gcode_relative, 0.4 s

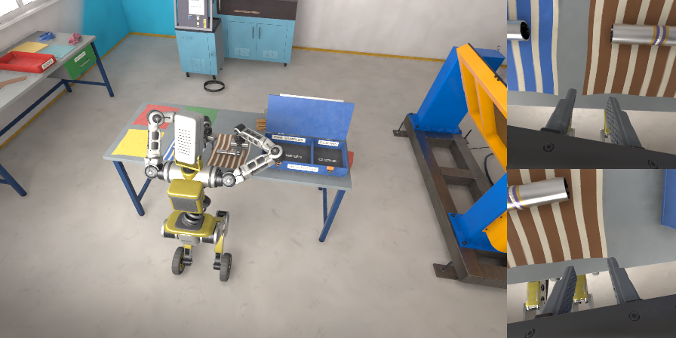R 324 -231 108, -2 1 -100, 5 -100 -1, 41. L 347 -18 128, 2 1 -100, -20 -98 -2, 40. Base. Camera -967 -460 1386, 68 7 -73, 13 -99 2

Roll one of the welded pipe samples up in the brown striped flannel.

T1 G91 G1 X4.6 Y5.4 Z-1.3 A-0.6 B-0.8 C-3.5 S41.5
T2 G91 G1 X-13.5 Y-20.7 Z-19.0 A-0.6 B0.8 C10.1 S40.0
